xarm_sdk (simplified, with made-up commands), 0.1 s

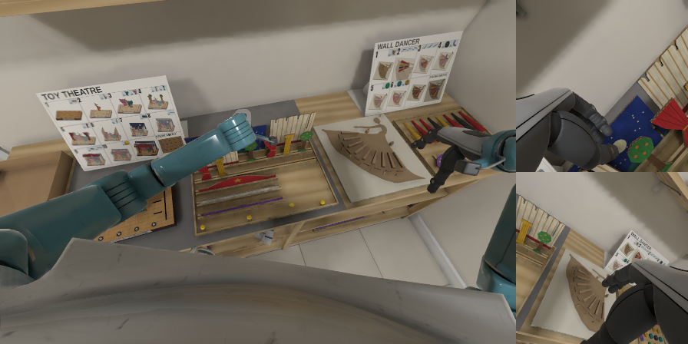R 395 -340 1074, 0 0 -100, 100 0 0, 96, tips 15 -12 123, 21 106 124, 4 106 125. L 540 104 949, 19 4 -98, -96 -19 -19, 13, tips 15 -33 125, 21 -61 125, 4 -61 125. Base. Head 7 60. Camera 100 8 1468, 50 6 -86, 12 -99 0
right.set_servo_cartesian([394.9, -339.5, 1073.9, -180.0, 0.0, 90.0])
right.set_gripper_position(850)
right.move_thumb(15.0, -12.0, 123.1)
right.move_index(21.2, 105.6, 124.3)
right.move_middle(4.1, 106.3, 125.3)
left.set_servo_cartesian([540.2, 103.8, 949.3, -168.8, 0.1, -78.6])
left.set_gripper_position(118)
left.move_thumb(15.4, -32.6, 124.7)
left.move_index(21.1, -61.0, 125.2)
left.move_middle(4.2, -60.7, 125.3)
base.move(0.0, 0.0, 0.0)
head.move(6.9, 59.5)

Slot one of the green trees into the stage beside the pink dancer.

right.set_servo_cartesian([394.9, -339.4, 1073.9, -180.0, 0.0, 90.0])
left.set_servo_cartesian([550.0, 90.3, 931.3, -168.3, 0.0, -71.6])
left.set_gripper_position(119)
left.move_thumb(15.3, -32.7, 124.7)
left.move_index(21.7, -61.4, 125.3)
left.move_middle(4.2, -60.5, 124.7)
base.move(0.1, -0.2, 0.0)
